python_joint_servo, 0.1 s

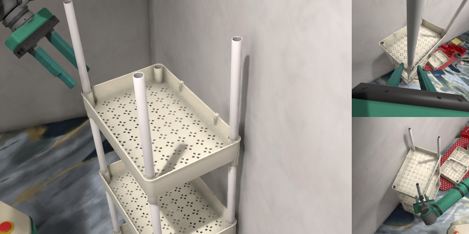R joints 119 43 -143 126 -20 -109 -71, 304 -258 670, 7 -73 -68, -100 -9 0, 47. Camera -334 -876 1368, 63 34 -70, 48 -88 0
arm.servo_j([2.079, 0.744, -2.502, 2.192, -0.347, -1.896, -1.236])
arm.gripper.move(0.047)

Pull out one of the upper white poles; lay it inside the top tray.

arm.servo_j([2.080, 0.763, -2.479, 2.162, -0.339, -1.849, -1.245])
